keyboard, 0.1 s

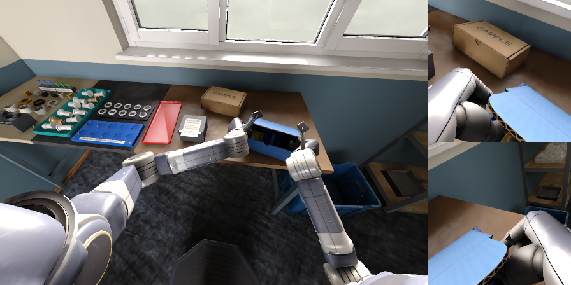R 325 480 401, -12 64 76, 99 -1 16, 0, tips 15 36 125, 17 55 126, 7 45 63, -10 43 56, -22 42 51. L 150 482 480, 65 64 41, 53 1 -85, 0, tips 15 -36 125, 16 -55 126, 7 -45 63, -10 -43 56, -22 -42 51. Base. Head 10 50. Camera 579, 0 77 64, 100 0 0

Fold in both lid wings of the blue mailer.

L> a1 f1 w1
